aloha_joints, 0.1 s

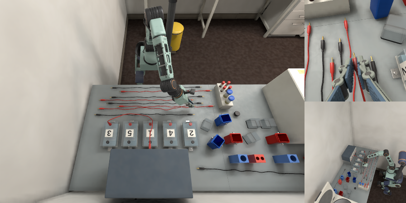R joints -2 23 10 99 40 57 72, 512 256 75, 1 61 -79, 99 9 9, 10. Torso joints 136. Base. Camera 887 5 889, -44 0 -90, 0 100 0
[-0.043, 0.397, 0.169, 1.728, 0.705, 0.991, 1.258, 0.07, 0.136, 0.000, 0.000, 0.000]

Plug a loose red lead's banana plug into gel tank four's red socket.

[-0.121, 0.335, 0.127, 1.661, 0.488, 1.035, 1.323, 0.00, 0.136, 0.000, 0.000, 0.000]
